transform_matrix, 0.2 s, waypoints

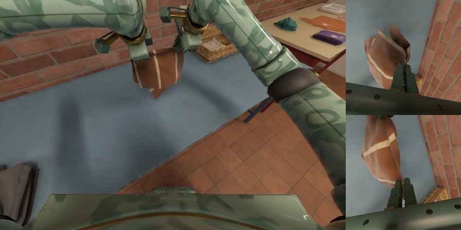R 627 -14 274, 52 35 -78, 74 27 62, 7. L 580 113 275, 62 8 -78, 74 26 62, 4. Base. Head 0 56. Camera 163 0 498, 56 0 -83, 0 -100 0
right matrix: -0.425 0.739 0.522 0.627 0.898 0.272 0.345 -0.014 0.113 0.616 -0.780 0.274; gripper: 0.007
left matrix: -0.255 0.738 0.624 0.580 0.961 0.262 0.083 0.113 -0.102 0.621 -0.777 0.275; gripper: 0.004
base: 0.000 0.000 0.000
head: 0.001 0.978

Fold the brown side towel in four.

right matrix: -0.516 0.685 0.514 0.650 0.849 0.332 0.410 0.006 0.110 0.648 -0.753 0.256; gripper: 0.005
left matrix: -0.346 0.689 0.637 0.589 0.933 0.324 0.157 0.126 -0.099 0.648 -0.755 0.257; gripper: 0.005
